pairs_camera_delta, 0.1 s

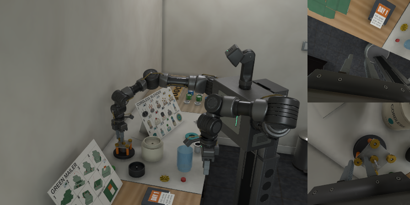R -213 226 1909, 0 91 42, 65 32 -69, 32. L 214 272 1248, 0 91 41, 9 -41 91, 35. Base. Camera 1092, 0 -91 -42

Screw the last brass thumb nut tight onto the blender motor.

R: position x=+0 y=+0 z=+1 rotation rx=+0.0 ry=-30.4 rz=-14.0 | L: position x=+0 y=+0 z=+0 | base forward=+0 left=+0 turn_left=+0.0
